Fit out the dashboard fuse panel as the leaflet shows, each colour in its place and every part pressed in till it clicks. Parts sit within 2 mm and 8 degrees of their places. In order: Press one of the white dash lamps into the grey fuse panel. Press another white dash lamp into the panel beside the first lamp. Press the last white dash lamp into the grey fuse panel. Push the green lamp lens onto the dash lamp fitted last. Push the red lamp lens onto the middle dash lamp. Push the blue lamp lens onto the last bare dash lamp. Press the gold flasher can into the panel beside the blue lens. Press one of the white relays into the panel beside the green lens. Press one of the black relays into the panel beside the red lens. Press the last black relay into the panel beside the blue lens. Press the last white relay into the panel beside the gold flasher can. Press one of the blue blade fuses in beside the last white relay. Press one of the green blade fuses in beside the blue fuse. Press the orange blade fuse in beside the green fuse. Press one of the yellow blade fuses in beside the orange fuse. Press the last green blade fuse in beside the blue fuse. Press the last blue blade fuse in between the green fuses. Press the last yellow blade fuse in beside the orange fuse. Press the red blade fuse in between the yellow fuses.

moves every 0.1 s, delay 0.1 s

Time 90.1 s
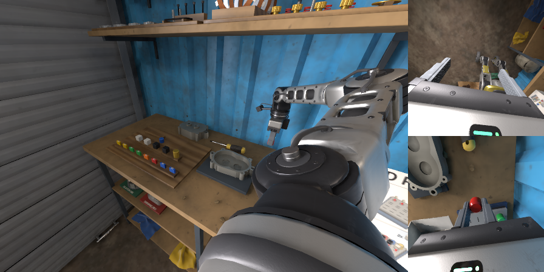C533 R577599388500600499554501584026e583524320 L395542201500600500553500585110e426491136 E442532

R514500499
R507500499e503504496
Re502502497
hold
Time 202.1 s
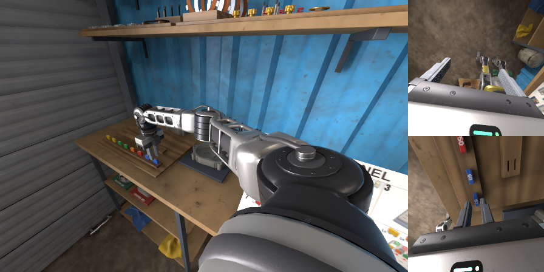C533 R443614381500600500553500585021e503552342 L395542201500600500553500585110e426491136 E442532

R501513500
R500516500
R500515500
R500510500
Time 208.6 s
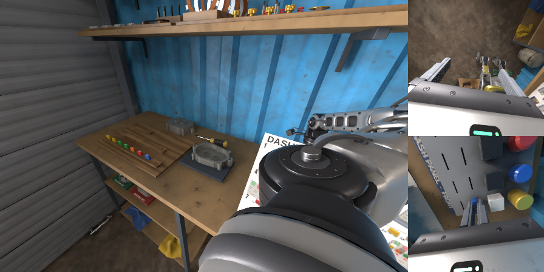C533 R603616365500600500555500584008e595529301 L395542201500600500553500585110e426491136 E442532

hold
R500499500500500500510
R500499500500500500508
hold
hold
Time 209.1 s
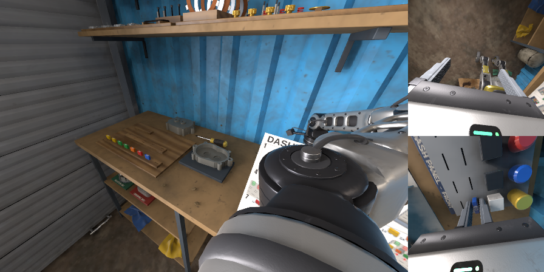C533 R603616365500600500555500584016e595529301 L395542201500600500553500585110e427491136 E442532

R500499500
R500493500
R500485500
R500475504
R498467511500500500505
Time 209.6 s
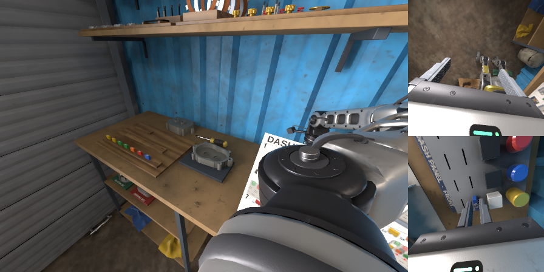C533 R603611365500600500555500584016e595526300 L395542201500600500553500585110e426491136 E442532

R492470526e493498516
R483478538
R468486537
R455490528
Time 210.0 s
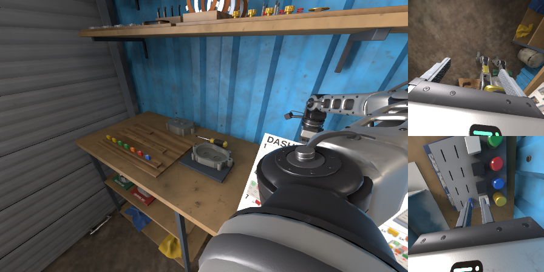C533 R598600378500600500555500584021e590526310 L395542201500600500553500585110e426491136 E442532

R449492519
R447494515
R446497513e489504516
R446498512
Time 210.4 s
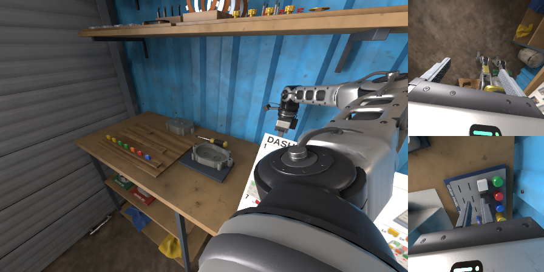C533 R579597385500600500555500584021e586524316 L395543201500600500553500585110e426491136 E442532

R445497512
R445498510500499500500
R445499508
R445500506
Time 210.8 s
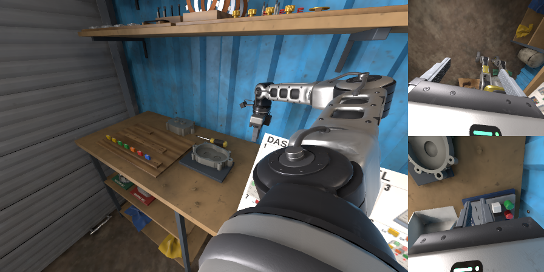C533 R551596391501600500554500584021e577528327 L395542201500600500553500585110e426491136 E442532

R445500504
R444500502
R444501501
R444501499
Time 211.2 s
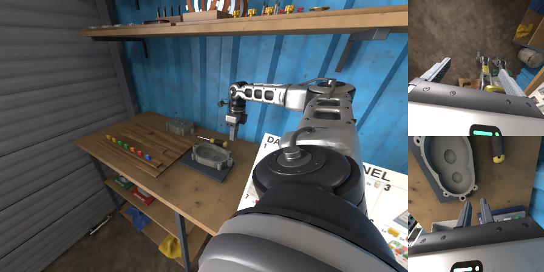C533 R527596393501600500554500584021e567534335 L395542201500600500553500585110e426491136 E442532

R445501496
R445501494
R445502492
R445502490e467509512
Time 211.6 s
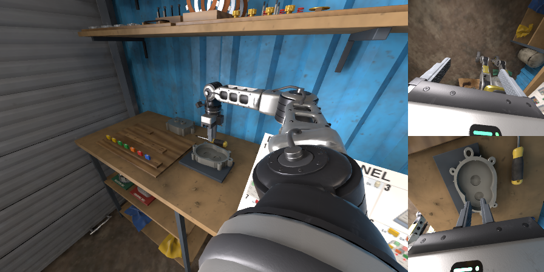C533 R503596391500600500554500584021e553541342 L395542201500600500553500585110e426491136 E442532

R445502489e463508511
R445502489
R446503487500499500500
R446502487
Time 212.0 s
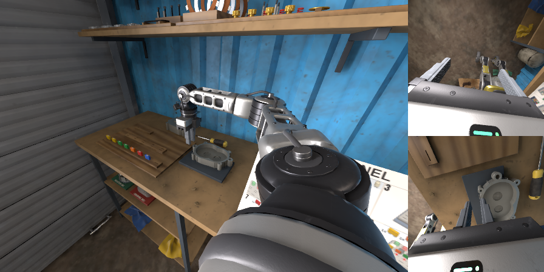C533 R482597387500600500554500584021e541544346 L395542201500600500553500585110e426491136 E442532

R447503486
R449504487
R457503490
R468502492
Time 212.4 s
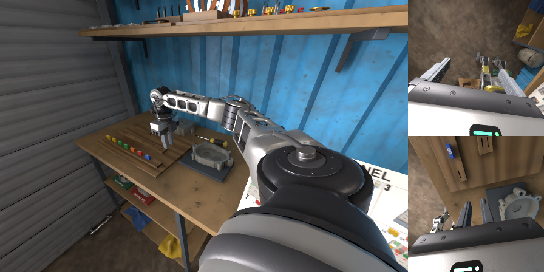C533 R458598381501600499553500585021e521547347 L395542201500600500553500585110e426491136 E442532

R479501495
R486501497
R492500498
hold
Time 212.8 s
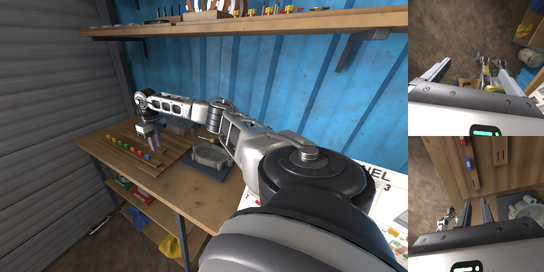C533 R447599378501600500553500585021e511547345 L395542201500600500553500585110e426491136 E442532

R500500500
hold
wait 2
B503500500
B511500500
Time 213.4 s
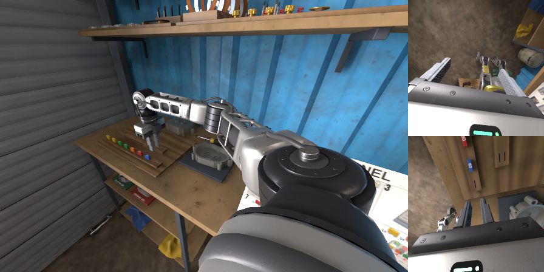C533 R447599378500600500553500585021e511547345 L395542201500600500553500585110e426491136 E442532

B523500500
R498502501500500500500 B534500500
B544500500
B552500500
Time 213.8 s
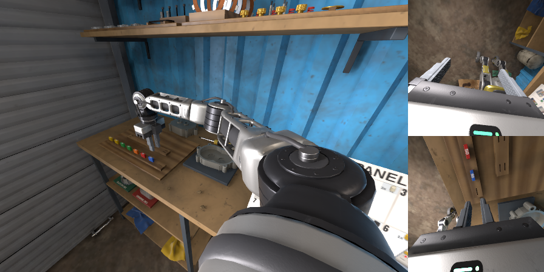C533 R447599378500600500553500585021e510547345 L395542201500600500553500585110e426491136 E442532

R500500500 B559500501
B563500501
B565500500
B565500500
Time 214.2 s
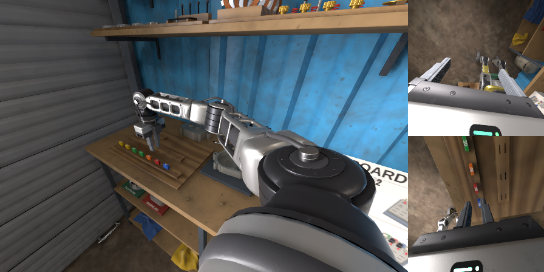C533 R447599378500600500553500585021e508547347 L395542201500600500553500585110e423491138 E442532

B562500500
B557500500
B550500500
B542500501
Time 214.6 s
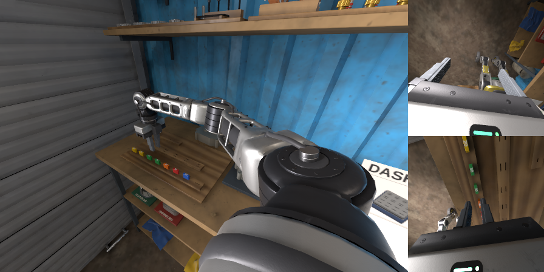C533 R447599378500600500553500585021e511547345 L395542201500600500553500585110e427491136 E442532

B532500501
B521500500
B510500500
hold
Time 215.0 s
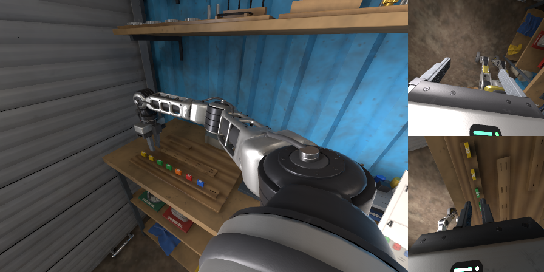C533 R447599378500600500553500585021e511547345 L395543201500600500553500585110e427491136 E442532

hold
hold
hold
hold
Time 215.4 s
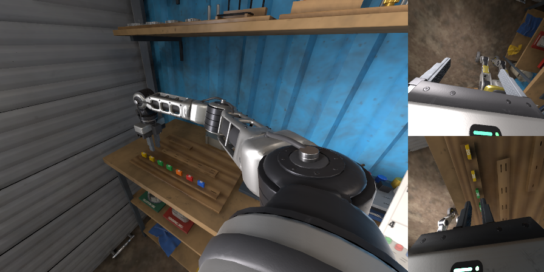C533 R447599378500600500553500585021e511547345 L395542201500600500553500585110e426491136 E442532

hold
R502505500
R504513499
R506524499
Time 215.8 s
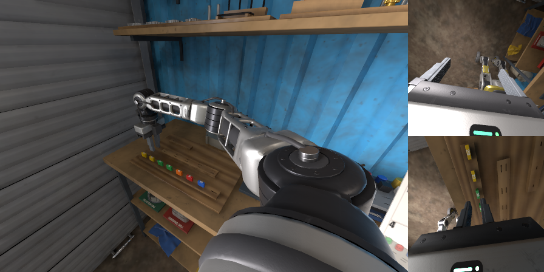C533 R447600378500600500553500585021e511548345 L395542201500600500553500585110e426491136 E442532

R506531500500501500500
R504528500
R501520500
R500511500
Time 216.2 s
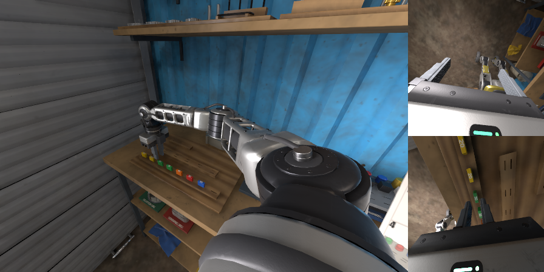C533 R449612378500600500554500584021e513553344 L395542201500600500553500585110e426491136 E442532

R500505500
hold
hold
hold
hold
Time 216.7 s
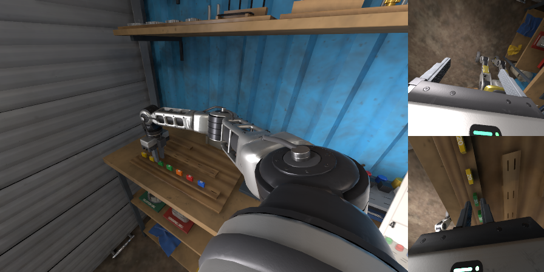C533 R449614378500600500554500584021e513553344 L395542201500600500553500585110e426491136 E442532

hold
R501500499
hold
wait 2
R500506500
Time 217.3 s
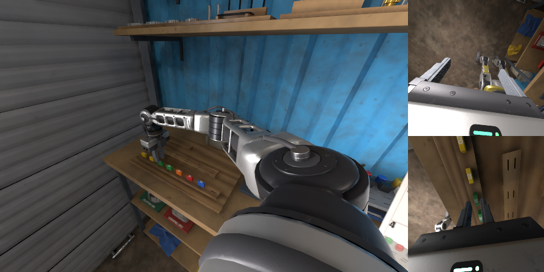C533 R450614378500600500554500584021e513553345 L395542201500600500553500585110e426491136 E442532

R501513500
R501516500
R500515500
R499510500
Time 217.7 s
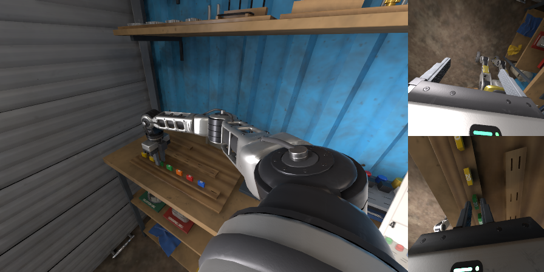C533 R450619378500600500554500584021e513555344 L395542201500600500553500585110e426491136 E442532

R499505500
hold
hold
R501500500500500500479
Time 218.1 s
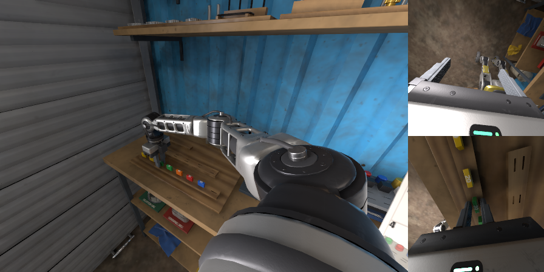C533 R450621378500600500554500584021e512556344 L395542201500600500553500585110e426491136 E442532

hold
hold
hold
R499499500
R499493500
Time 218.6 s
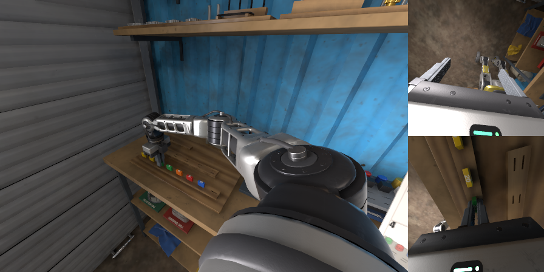C533 R450621378500600500554500584008e512556344 L395542201500600500553500585110e426491136 E442532

R501486500
R507476500
R516470500
R531475500
